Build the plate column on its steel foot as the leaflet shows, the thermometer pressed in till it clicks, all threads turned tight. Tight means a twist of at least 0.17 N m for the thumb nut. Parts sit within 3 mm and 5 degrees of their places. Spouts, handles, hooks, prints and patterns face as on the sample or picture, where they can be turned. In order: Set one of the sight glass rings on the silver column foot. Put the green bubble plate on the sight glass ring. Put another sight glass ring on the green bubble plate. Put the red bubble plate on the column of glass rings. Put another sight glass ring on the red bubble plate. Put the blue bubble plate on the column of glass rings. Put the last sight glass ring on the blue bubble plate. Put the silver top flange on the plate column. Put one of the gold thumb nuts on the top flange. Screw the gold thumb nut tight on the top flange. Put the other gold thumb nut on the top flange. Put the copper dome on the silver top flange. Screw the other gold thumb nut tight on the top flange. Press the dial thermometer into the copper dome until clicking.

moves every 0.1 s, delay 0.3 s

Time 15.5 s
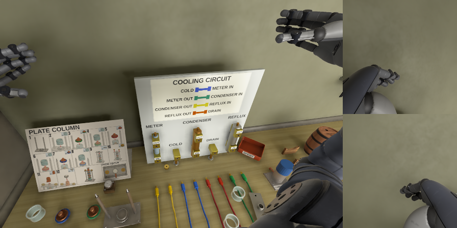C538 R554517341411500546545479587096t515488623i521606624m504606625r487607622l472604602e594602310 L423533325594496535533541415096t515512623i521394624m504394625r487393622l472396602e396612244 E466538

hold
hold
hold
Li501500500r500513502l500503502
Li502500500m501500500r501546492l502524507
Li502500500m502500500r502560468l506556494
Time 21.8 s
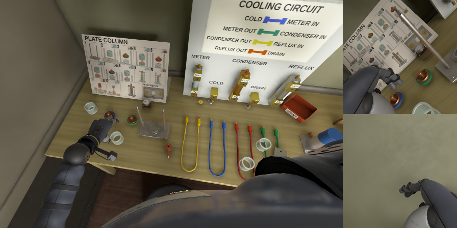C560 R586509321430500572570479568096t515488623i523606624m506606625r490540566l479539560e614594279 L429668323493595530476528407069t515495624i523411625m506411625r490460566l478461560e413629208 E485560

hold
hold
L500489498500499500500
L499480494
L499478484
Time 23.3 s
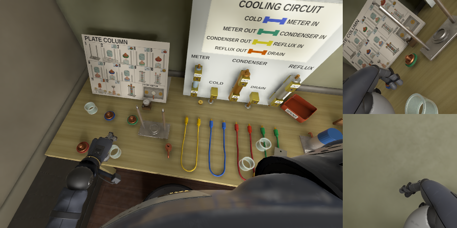C560 R586509321430500572570479568096t515488623i523606624m506606625r490540566l479539560e614594279 L428673306485595528477524406069t515495624i523411625m506411625r490460566l478461560e417625191 E485560

L500506500
L501513501
L501517500
L500518500t500495500i500504500m501504500
L499517500i500505500m501505500
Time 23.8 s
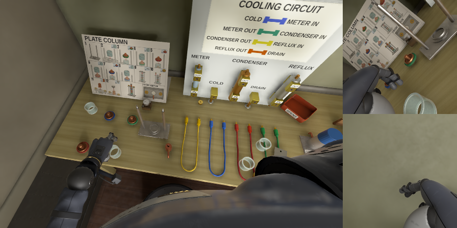C560 R586509321430500572570479568096t515488623i523606624m506606625r490540566l479539560e614594279 L428675306485595528477524406069t515495624i523411625m506411625r490460566l478461560e418625191 E485560

L499515500t500495500i500505500m500505500
L500509500t500495500i500505500m500505500
Li500505500m500505500
Lt500496500i500505500m500505500
Lt500496500i500505500m500505500
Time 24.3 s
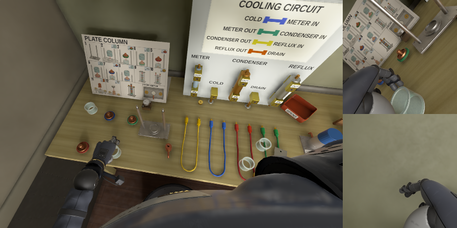C560 R586509321430500572570479568096t515488623i523606624m506606625r490540566l479539560e614594279 L428684306485595528477524406060t515491624i523416625m507416625r490460566l478461560e419626193 E485560

Lt500501500i500505500m499500500
Lt500494500i500502500m500502500r500500499l501499499
Lt501486499i500504500m500505499r500500497l501500497
Lt501480497i499506499m500508498l501500497
L500498500t501483498i499508499r500500497l501500497
L500496500t501482497i499510498m500511497r500500497l501500497
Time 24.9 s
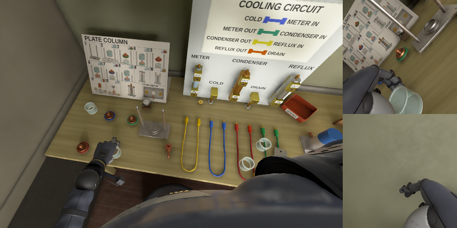C560 R586509321430500572570479568096t515488623i523606624m506606625r490540566l479539560e614594279 L428685306485595528477524406052t515489624i524422626m506421626r490460566l479461560e419627193 E485560

L499491500r500500497
L499488500m500510498r500500497l500500498
L500491500
Lt501481497m500508498r500499497l500500498
hold
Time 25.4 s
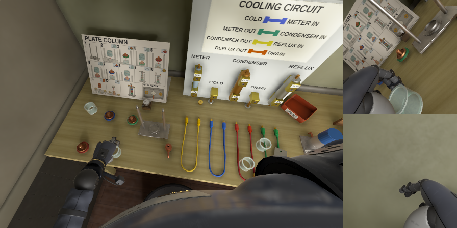C560 R586509321430500572570479568096t515488623i523606624m506606625r490540566l479539560e614594279 L428683306485595528477524406049t515486624i524422625m506422625r490460561l480461555e419626192 E485560

hold
L500488501500503500500r499499499l500499499
L502475502500506500500
L509465505500509500500
L519462508499512500500r500499499l500499499
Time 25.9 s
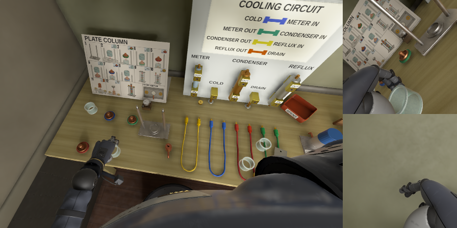C560 R586509321430500572570479568096t515488623i523606624m506606625r490540566l479539560e614594279 L428681306485595528477524406049t515486624i524423625m506423625r491459558l479461553e419626192 E485560

L530467509499512500500e489502518
L540475508499511500500
L546482507499509500500
L548488508500507500500
L547496512500505500500
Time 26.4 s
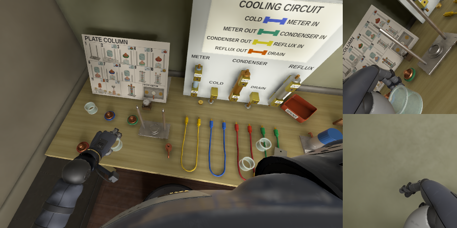C560 R586509321430501572570479568096t515488623i523606624m506606625r490540566l479539560e614594279 L436664309490595529461523411049t515486624i524423625m506423625r490458556l478459551e409624198 E485560

L544502518499503500500
L539509526499502499500
L532515532e515508538
L523519533e499503541
L515520531500500500500e492499539
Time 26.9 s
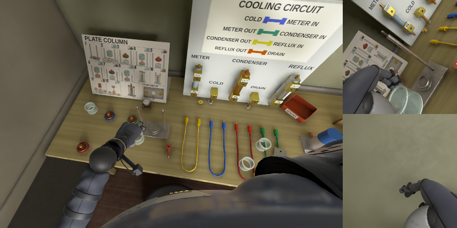C560 R586510321430500572570479568096t515488623i523606624m506606625r490540566l479539560e614594279 L461659315493595529450522416049t515486624i524423625m506423625r490458556l478459551e421632209 E485560

L508522527500499500500e494498532
L504522522500498500500e502499522
L502521515500497500500e508500512
L501518509
L500511504
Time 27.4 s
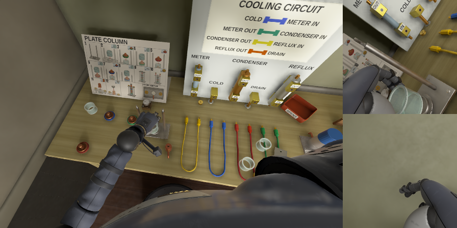C560 R586509321430501572570479568096t515488623i523606624m506606625r490540566l479539560e614594279 L473670332493596528450521416049t515486624i524423625m506423625r490458556l478459551e424633229 E485560

hold
hold
hold
L499504499
L498509499
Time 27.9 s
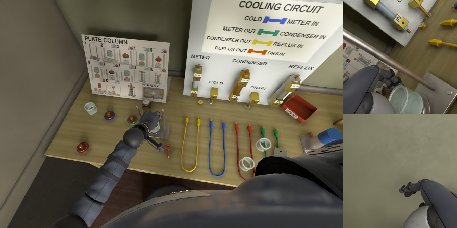C560 R586510321430500572570479568096t515488623i523606624m506606625r490540566l479539560e614594279 L474677337492596528452521415049t515486624i524423625m506423625r490458556l478459551e426633233 E485560

L498510500
L499509500
hold
hold
hold
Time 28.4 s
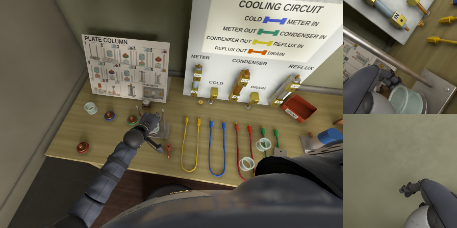C560 R586510321430500572570479568096t515488623i523606624m506606625r490540566l479539560e614594279 L473680336492596528452521415049t515486624i524423625m506423625r490458556l478459551e426633233 E485560

L500501500
hold
R499502503499500499500
R498507509497501497500
R498514517493503494500
R497523525489504491500
R495533532486505487500
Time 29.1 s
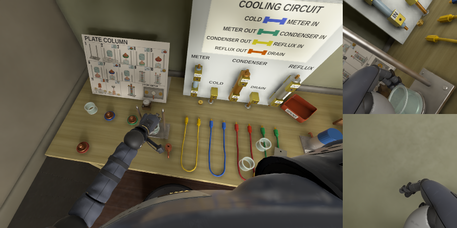C560 R586510322430501572570479568096t515488623i523606624m506606625r490540566l479539560e614594279 L473681337492596528452521415049t516486624i524423625m506422625r490458556l478459551e427633233 E485560

R494544537482505483500
R494556538479505480500e504500488
R496568535477504477500e503501487
R496578530475503473500e505500484
R498587522472502470500e506497482
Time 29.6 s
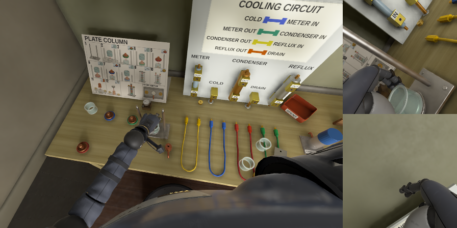C560 R584526336439531573571480568096t515488623i523606624m506606625r490540566l479539560e616594274 L473681337492596528452521415049t515486624i524423625m506422625r490458556l478459551e427633233 E485560

R500593511471499468500e506496481
R504597499470497468500e506496480
R509595493473500474500e505495480
R516590493479508483500e504496480
R521587491486514489500e503497480
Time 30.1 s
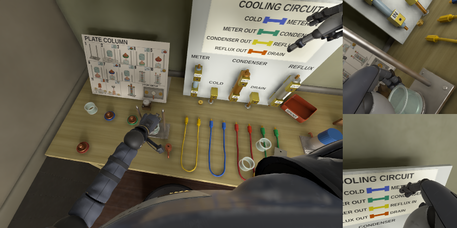C560 R584572349473585545563480575096t515488623i523606624m506606625r490540566l479539560e618594265 L473682336492596528452521415049t515486624i524423625m506422625r490458556l478459551e427633233 E485560

R523585485491515490500e503497480
R523580477493512489500e502497480
R521573469494508488500e502496481
R518564464495505488500e502495483
R515555462496502489500e502495484
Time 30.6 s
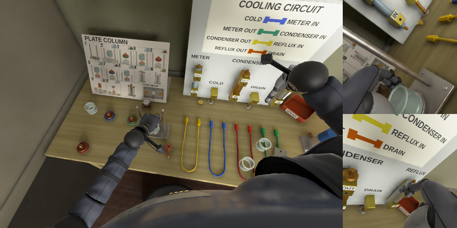C560 R594623342506599511569488572096t515488623i523606624m506606625r490540566l479539560e620593254 L473681336492596528452521415049t515486624i524423625m506422625r490458556l478459551e427633233 E485560

R512546464497501491500e501496486
R510538467499500494500e501495488
R507529473500499496500e501495490
R505520480500500497500e501497493
R503512488e500499496
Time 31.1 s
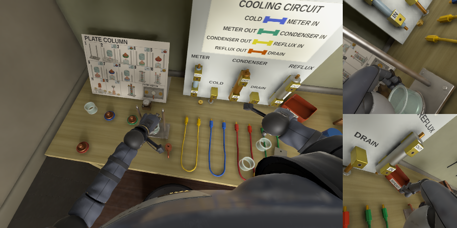C560 R605656323527596501571479567096t515488623i523606624m506606625r490540566l479539560e621590244 L473681337492596528452521415049t515486624i524423625m506422625r490458556l478459551e427633233 E485560

R501505495500500500500
hold
hold
hold
hold
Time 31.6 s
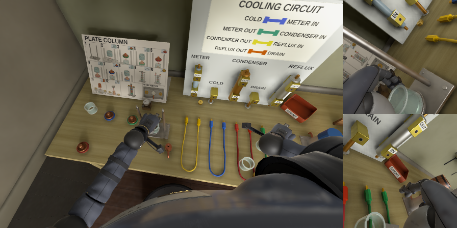C560 R607666313531595501570476567096t515488623i523606624m506606625r490540566l479539560e621589241 L473682337492596528452521415049t515486624i524423625m506422625r490458556l478459551e427633233 E485560

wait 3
R500506500500501500500t500505501i500491501m500494500 Lt501487499i500506500m500505500l500499500
R500513500500502500500t500512501i500485501m500488500 Lt500497500i500501500m500501500l500499500
R500517500t500512501i500487500m500488500 Lt500501500i500499500m500499500l500501500
R499517501500501500500t500511500i501496500m500489500 L500500500t500502500i500498500m500498500l500501500
R500511500t500505500i501498500m500495500 L500498500t500503500i500497500m500497500
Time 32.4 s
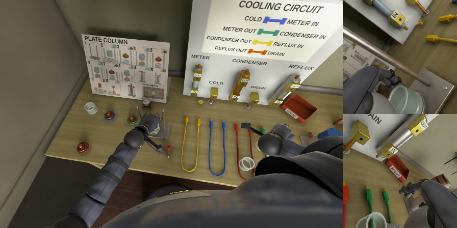C560 R607668314531595501571476567095t515491624i523599625m506603625r490540566l479539560e621590241 L473681337492596528452521415049t515486624i524422625m506422625r490458556l478459551e427633233 E485560

Rt500503500i500497500m500499500 L500495500t500505500i500495500m500495500r500500501l501500501
Rt500510500i499493500m500496499r500500498l500500498 L500486500t500506500i500492500m500492500r500500503l501500503
Rt500501500i500499500m500499500r499500500l499500500 L499477500t500494500i500505500m500505500r500502510l501502508
Ri500502500r500500501l500500501 L499475498499500500500t500488500i500512500m500512500
Rr500500501l500500501 L499480494498501501500t500488500e489498503
